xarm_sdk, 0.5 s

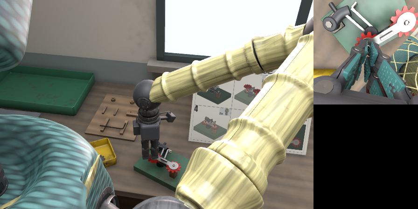R 565 -110 97, -1 0 -100, -97 -26 1, 7. Camera -182 -251 897, 77 12 -62, 15 -99 -1
arm.set_servo_cartesian([565.1, -109.5, 96.9, 179.5, 0.0, -74.9])
arm.set_gripper_position(49)

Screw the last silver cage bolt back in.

arm.set_servo_cartesian([578.5, -113.7, 96.6, 180.1, -0.1, -135.5])
arm.set_gripper_position(0)
